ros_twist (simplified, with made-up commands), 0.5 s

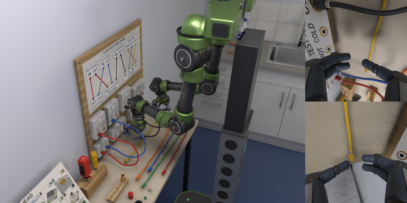R 440 -263 907, 30 -22 -93, 95 11 28, 25, tips 0 -22 130, 12 20 130, -12 20 131. L 458 122 938, 38 19 -91, -93 3 -38, 24, tips 0 21 130, 12 -20 131, -12 -20 130. Base. Camera -260 1354 2106, 36 -76 -54, -91 -42 -1

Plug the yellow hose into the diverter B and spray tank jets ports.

right_twist: {linear: {x: -0.004, y: -0.023, z: -0.028}, angular: {x: -0.01, y: 0.04, z: -0.14}}
right_gripper: {position: 0.025}
right_thumb: {thumb_x: 0.000, thumb_y: 0.000, thumb_z: 0.000}
right_index: {index_x: 0.000, index_y: 0.000, index_z: 0.000}
right_middle: {middle_x: 0.000, middle_y: 0.000, middle_z: 0.000}
left_twist: {linear: {x: -0.033, y: 0.027, z: -0.066}, angular: {x: 0.07, y: 0.17, z: 0.06}}
left_gripper: {position: 0.024}
left_thumb: {thumb_x: 0.000, thumb_y: 0.000, thumb_z: 0.000}
left_index: {index_x: 0.000, index_y: 0.000, index_z: 0.000}
left_middle: {middle_x: 0.000, middle_y: 0.000, middle_z: 0.000}
cmd_vel: {linear: {x: 0.000, y: 0.000}, angular: {z: 0.000}}
